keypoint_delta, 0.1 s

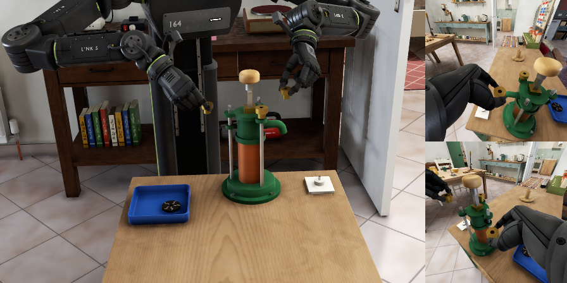R -36 447 1136, 60 77 20, 32 0 -95, 11, tips 12 24 104, 12 56 105, 5 38 53, -9 35 47, -18 35 43. L 151 417 1137, -56 77 -32, -49 0 87, 11, tips 13 -23 104, 13 -55 105, 5 -37 53, -8 -35 47, -18 -35 43. Base. Camera 649, -2 43 90, 100 4 0

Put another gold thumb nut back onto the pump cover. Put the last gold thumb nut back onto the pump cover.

R521459467494499510493499532t502520494i503480493m500500500r500500500l500500500 L456485500503499496491499514t502480493i503519493m500499499r499499499l500499500 B500500500
